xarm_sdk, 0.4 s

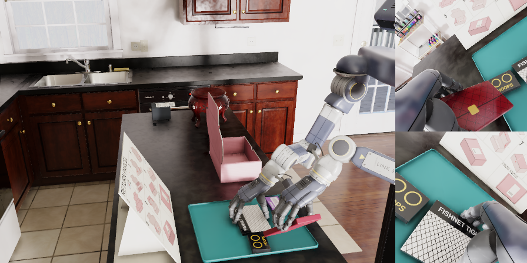R 540 -13 18, 0 0 -100, 100 -7 0, 96, tips 15 -12 123, 21 100 126, 4 99 125, -12 99 121, -28 96 106. L 499 194 143, 0 0 -100, -100 1 0, 77, tips 15 -1 124, 20 -93 128, 5 -92 125, -12 -91 121, -28 -92 108. Base. Camera 950 960 750, -22 -90 -37, -97 24 -2
right.set_servo_cartesian([539.7, -13.2, 17.8, 179.8, 0.0, 86.0])
right.set_gripper_position(850)
right.move_thumb(15.4, -12.2, 123.0)
right.move_index(20.8, 100.3, 126.0)
right.move_middle(3.6, 99.0, 124.7)
right.move_ring(-12.3, 98.9, 121.3)
right.move_little(-28.2, 96.1, 106.3)
left.set_servo_cartesian([499.4, 194.1, 142.6, -179.9, 0.0, -90.5])
left.set_gripper_position(684)
left.move_thumb(15.4, -0.5, 124.5)
left.move_index(20.4, -93.1, 127.6)
left.move_middle(5.0, -92.4, 125.4)
left.move_ring(-12.5, -90.5, 121.3)
left.move_little(-27.5, -91.8, 108.3)
base.move(0.0, 0.0, 0.0)

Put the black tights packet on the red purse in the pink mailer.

right.set_servo_cartesian([540.4, -13.8, 22.7, 180.1, 0.0, 86.0])
right.set_gripper_position(708)
right.move_thumb(15.4, 1.8, 127.0)
right.move_index(20.8, 94.3, 127.0)
right.move_middle(4.6, 90.0, 125.7)
right.move_ring(-12.4, 95.9, 122.3)
right.move_little(-27.1, 94.1, 107.3)
left.set_servo_cartesian([499.6, 194.2, 142.8, -179.8, -0.1, -90.6])
left.set_gripper_position(553)
left.move_thumb(14.3, -10.7, 125.4)
left.move_index(20.2, -95.7, 127.2)
left.move_middle(5.0, -85.4, 125.4)
left.move_ring(-12.5, -91.2, 121.3)
left.move_little(-28.1, -93.9, 107.3)
base.move(-0.1, -0.2, 0.0)
